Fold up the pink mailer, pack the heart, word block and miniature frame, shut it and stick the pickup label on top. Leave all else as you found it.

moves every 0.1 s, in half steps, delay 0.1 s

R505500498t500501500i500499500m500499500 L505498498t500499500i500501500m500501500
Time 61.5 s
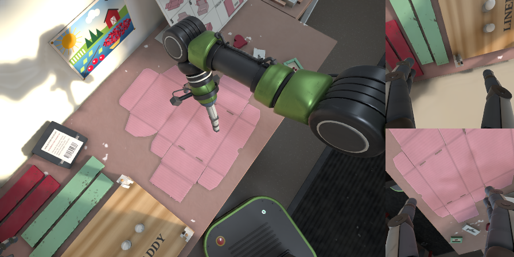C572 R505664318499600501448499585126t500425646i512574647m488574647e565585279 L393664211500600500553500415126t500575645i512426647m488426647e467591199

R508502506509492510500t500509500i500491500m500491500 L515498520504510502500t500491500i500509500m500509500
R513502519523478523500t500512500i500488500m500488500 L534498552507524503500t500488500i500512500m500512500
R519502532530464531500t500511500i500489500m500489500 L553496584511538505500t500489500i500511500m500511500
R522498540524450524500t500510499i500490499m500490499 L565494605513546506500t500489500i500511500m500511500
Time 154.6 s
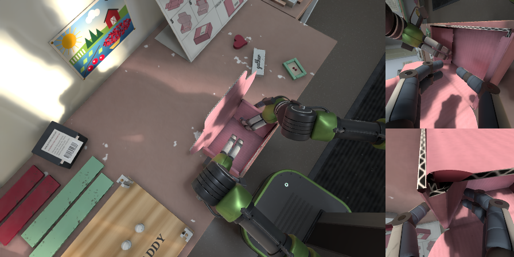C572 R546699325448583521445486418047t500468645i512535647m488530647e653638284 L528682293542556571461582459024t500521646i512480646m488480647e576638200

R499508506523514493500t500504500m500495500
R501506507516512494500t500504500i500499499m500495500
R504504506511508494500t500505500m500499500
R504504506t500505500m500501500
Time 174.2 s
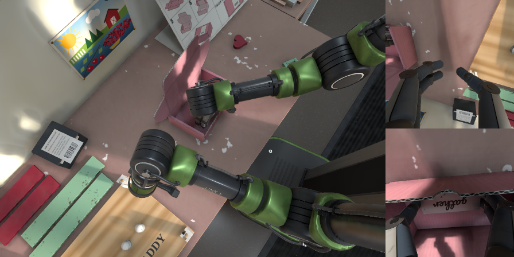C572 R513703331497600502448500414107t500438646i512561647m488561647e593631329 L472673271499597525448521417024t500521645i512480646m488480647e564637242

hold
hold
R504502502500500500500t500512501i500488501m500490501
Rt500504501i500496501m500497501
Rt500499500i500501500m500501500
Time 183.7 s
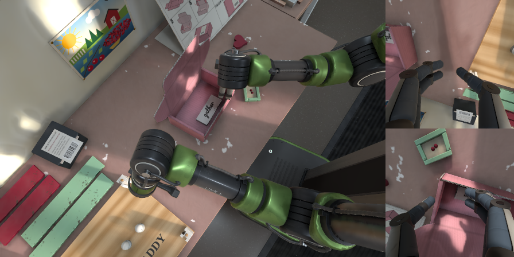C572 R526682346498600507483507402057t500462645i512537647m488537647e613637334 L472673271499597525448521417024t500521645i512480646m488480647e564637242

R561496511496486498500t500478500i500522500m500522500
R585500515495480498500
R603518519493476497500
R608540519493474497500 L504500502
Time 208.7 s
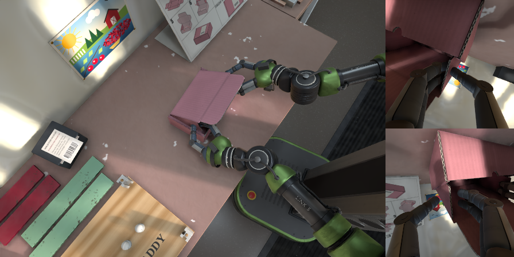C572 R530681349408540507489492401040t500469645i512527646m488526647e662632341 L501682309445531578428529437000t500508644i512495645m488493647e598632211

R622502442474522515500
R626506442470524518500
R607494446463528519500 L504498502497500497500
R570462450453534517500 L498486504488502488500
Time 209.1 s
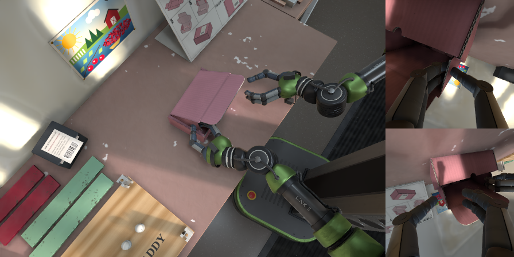C572 R548681341407533512479477405047t500468645i512531646m488532647e667627358 L501682309445531578428529437000t500509644i512495645m488493647e598632211

R525426454442538514500 L496476505478502481500
R483394455434540510500 L493468506474502475500
R450374460430540506500 L498472505476502476500
R426366465429538504500 L502482505483502484500
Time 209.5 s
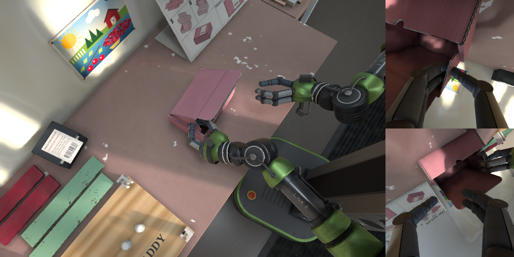C572 R551669334408532522464447423047t500468645i512531646m488532647e660627368 L499679310449545573431529434000t500509644i512496645m488493647e598633213

R410368471428534501500
R398376473428530501500 L505498502497502497500
R387388474430528500500
R375406471432524496500 Lt500483492i500519489m500521489
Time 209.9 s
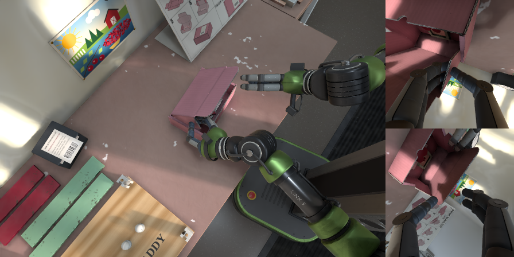C572 R536648329412541525452423459047t500468645i512531646m488532647e654633352 L499677310453552571432529433000t500509644i512496645m488493647e596634215

R368436466433522494500
R368476462432520492500
R391502465440516491500
R432510477460510496500
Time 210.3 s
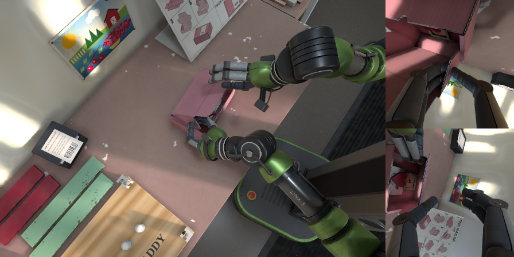C572 R515639324417553518446416497047t500468645i512531646m488532647e629638336 L499677310453552572431530433000t500509644i512496645m488493647e597634215

R471508487
hold
hold
hold
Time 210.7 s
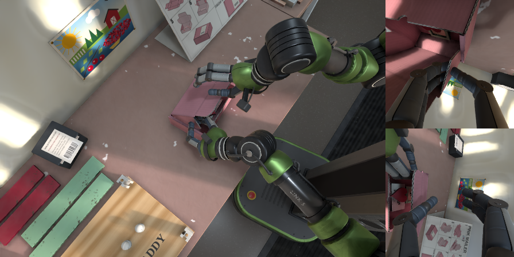C572 R508640321418556514445417509047t500468645i512531646m488532647e620638333 L499677310453552571431529433000t500509644i512496645m488493647e597634215

hold
hold
L505504502
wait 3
R512518499 L504504500494510504500t500486494i500516491m500517491
R519532495500498500500 L505504498490518509500t500495498i500506497m500507497
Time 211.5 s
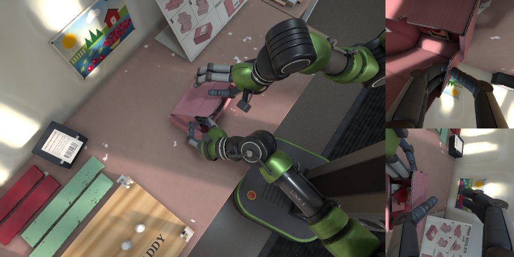C572 R508640321418556514445417509047t500468645i512531646m488532647e620638333 L499677310453552572431529434000t500509644i512496645m488493647e596634215

R519532495 L504502495485522509500t500501500i500499500m500499500
L502502495485522509500t500502500i500499500m500498500
L502502495488518508500t500503500i500498499m500496500
R504504500 L502500495490512507500t500504500i500498499m500496500
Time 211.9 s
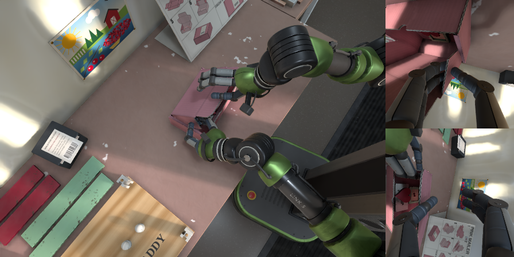C572 R511644321418556513445417509047t500468645i512531646m488532647e624638334 L500677310459555573423521440001t500511644i512492646m488492647e598633215

L516490489494508504500t500514501i500487500m500486500
L531484483497504503500t500522501i500477500m500479500
R499496502 L553502479501506507500t500519501i500476501m500480500
R496492505 L567530481505508513500i500485501
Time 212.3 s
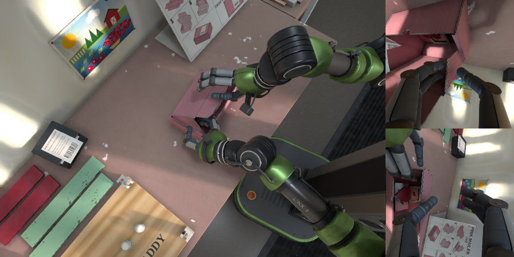C572 R510644321418556513445417509047t500468645i512531646m488532647e624638334 L502676307461556573420517443032t500526645i512478646m488477647e600633214

R493492506 L571554492508514521500
L565562502510520526500
L546552520511526531500
L528534532510528533500
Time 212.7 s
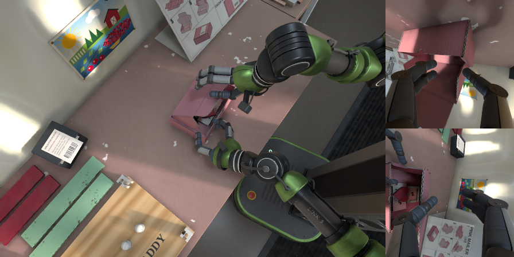C572 R509643322418556513445417509047t500468645i512531646m488532647e623638334 L511683306460549578414510450049t500534645i512467647m488468647e603629205

R504502500 L515518531507522523500
L511510520
hold
hold
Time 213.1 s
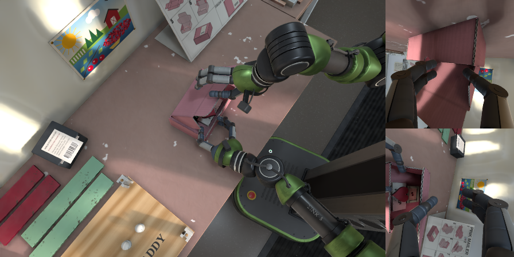C572 R509643322418556513445417509047t500468645i512531646m488532647e623638334 L513685310464541584408501460049t500534645i512467647m488468647e602630206

Rt500499500 L506504501499500502500
L504504500
hold
hold
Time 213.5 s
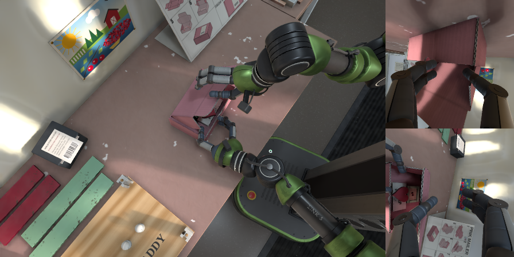C572 R509643322418556513445417509047t500468645i512531646m488532647e623638334 L513685310464541584408500461049t500534645i512467647m488468647e602630206

R504502495 L504508502
R505502493 L501512503
R505502493500498500500 L501516503
R504502495 L502520501
L504522502
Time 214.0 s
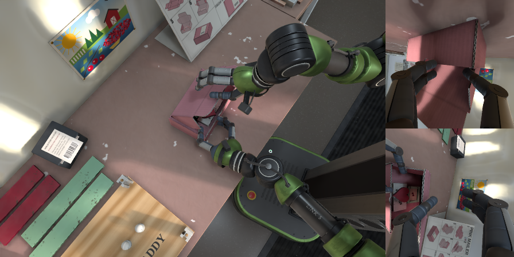C572 R509643321418556513445417508047t500468645i512531646m488532647e623638334 L513687310464541584408500461049t500534645i512467647m488468647e602630207

R506506496 L504522502
R517522490
R531542483 L504518500
R537562479 Lt500501501
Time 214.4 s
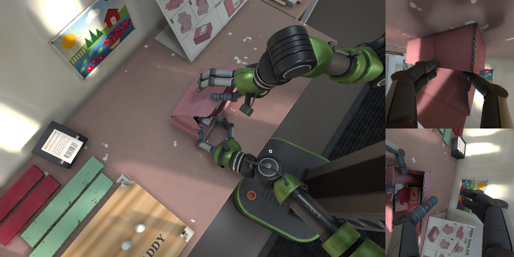C572 R511645320418556512445417508047t500468645i512531646m488532647e623638334 L512688310464540584408499461048t500533645i512467647m488468647e601630208

R537574481
R530580491
R519584502
R503586514t500497501
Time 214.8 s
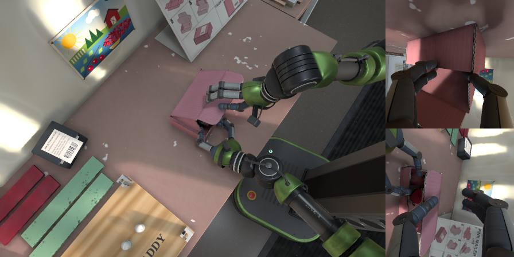C572 R516655317418556512444417508045t500469645i512531646m488532647e631638336 L513688310463540584408498461048t500533645i512467647m488468647e601630208

R491576520
R496536514t500494501 Lt500502501
R505492504
R506454501t500492501
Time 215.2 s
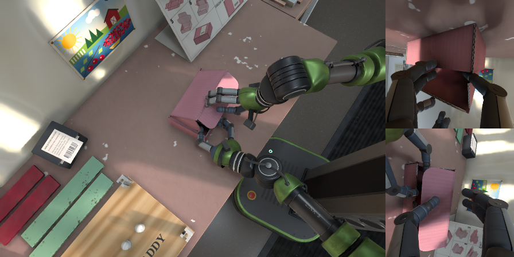C572 R516664319418556512445417508043t500471645i512531646m488532647e635638338 L512688310463540584408498461048t500533646i512467647m488468647e601630208

R504440502t500493501 L507512499t500503500
R499452502t500494501 L506502501
R499472502 L506490501t500503500
L504488500
